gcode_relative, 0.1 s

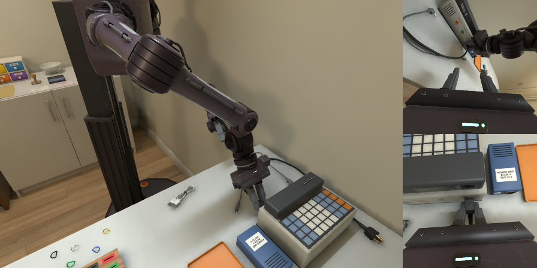R 506 -442 47, 32 -45 -84, -80 -59 1, 18. L 414 -218 116, 23 -92 -31, -40 -37 84, 48. Camera 351 -916 617, -3 83 -55, 100 2 -2

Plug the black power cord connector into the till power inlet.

T1 G91 G1 X-1.2 Y2.2 Z-0.1 A0.0 B-0.1 C0.1 S0.1
